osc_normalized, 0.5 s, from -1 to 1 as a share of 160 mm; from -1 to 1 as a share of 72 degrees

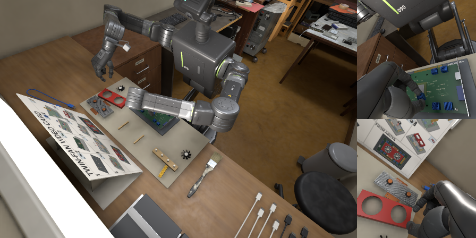R 482 -253 921, 0 0 -100, 100 0 0, 10, tips 15 29 124, 15 64 126, 6 44 74, -10 40 66, -21 39 60. L 445 31 870, 0 0 -100, 90 43 0, 1, tips 15 -35 124, 16 -58 125, 7 -45 63, -10 -43 56, -22 -41 51. Base. Camera 786 416 1531, -48 -33 -81, -66 75 9

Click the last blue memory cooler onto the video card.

[-0.002, -0.001, 0.001, 0.000, 0.000, 0.000, 0.79, 0.000, 0.000, 0.000, 0.000, 0.000, 0.000, 0.000, 0.000, 0.000, 0.000, 0.000, 0.000, 0.000, 0.000, 0.000, -0.355, -0.503, -0.053, 0.002, 0.000, -0.296, 1.00, 0.000, 0.000, 0.000, 0.000, 0.000, 0.000, 0.000, 0.000, 0.000, 0.000, 0.000, 0.000, 0.000, 0.000, 0.000, 0.000, 0.000, 0.000]
